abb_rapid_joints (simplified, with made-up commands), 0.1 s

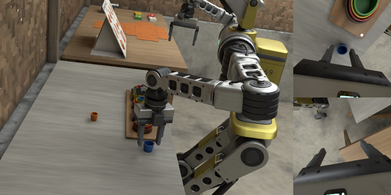R joints 119 96 -96 127 -79 110 -57, 279 -390 171, 0 0 -100, 100 -1 0, 110. L joints 87 101 -98 131 -96 82 -30, 266 391 34, 0 0 -100, -86 -50 1, 49. Torso joints 333. Base. Camera 158 1306 581, 13 -91 -40, -97 -21 14
T_ROB_R: MoveAbsJ [118.9,95.8,-96.4,126.7,-78.7,109.7,-56.6], v10, fine, tool0;
T_ROB_R: g_MoveTo 110.0;
T_ROB_L: MoveAbsJ [87.3,101.4,-97.8,131.1,-96.2,81.8,-29.6], v10, fine, tool0;
T_ROB_L: g_MoveTo 48.7;
Set_torso [332.9];
Set_base [0.0,0.0,0.0];

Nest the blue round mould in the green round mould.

T_ROB_L: g_MoveTo 29.7;
